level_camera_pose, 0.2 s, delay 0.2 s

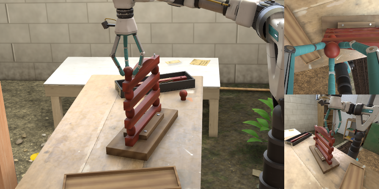R -72 558 1555, 0 100 0, 79 0 61, 34, tips 0 -23 200, 21 13 200, -20 12 200. Base. Camera 1612, -1 39 92, 100 4 0
R482639639500600500579500561034t500500500i500500500m500500500 B500500500

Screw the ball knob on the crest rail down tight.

R482639639500600500585500552030t500534485i456473476m543475476
